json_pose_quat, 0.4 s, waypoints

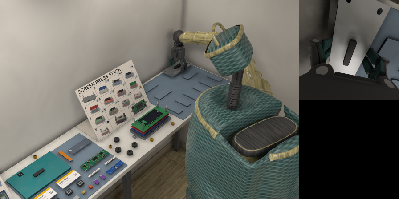R 986 -433 21, 0 0 -100, -95 -31 0, 92. Base. Camera -717 855 1306, 68 -43 -59, -52 -85 1
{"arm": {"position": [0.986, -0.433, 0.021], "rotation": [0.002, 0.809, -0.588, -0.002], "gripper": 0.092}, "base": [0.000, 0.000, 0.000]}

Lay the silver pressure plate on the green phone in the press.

{"arm": {"position": [0.980, -0.426, 0.101], "rotation": [0.001, 0.809, -0.588, -0.002], "gripper": 0.080}}
